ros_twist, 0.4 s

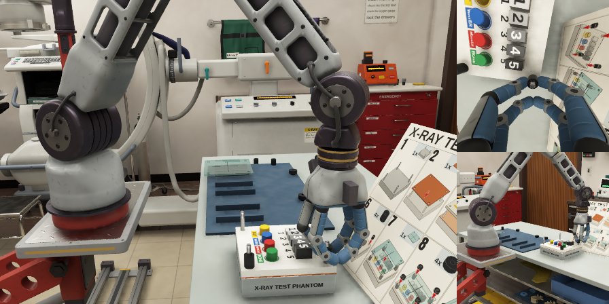R 734 -244 85, 0 0 -100, 99 15 0, 11, tips 18 -14 146, 18 14 146, -18 6 143, -18 -6 143. Base. Camera 540 -774 405, 5 96 -26, 100 -6 -3

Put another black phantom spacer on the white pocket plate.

twist: {linear: {x: 0.000, y: 0.000, z: -0.020}, angular: {x: 0.00, y: 0.00, z: 0.00}}
gripper: {position: 0.013}
thumb: {thumb_x: 0.000, thumb_y: -0.032, thumb_z: 0.012}
index: {index_x: 0.007, index_y: 0.043, index_z: 0.018}
middle: {middle_x: 0.000, middle_y: 0.024, middle_z: 0.010}
ring: {ring_x: 0.000, ring_y: -0.024, ring_z: 0.010}
cmd_vel: {linear: {x: 0.000, y: 0.000}, angular: {z: 0.000}}
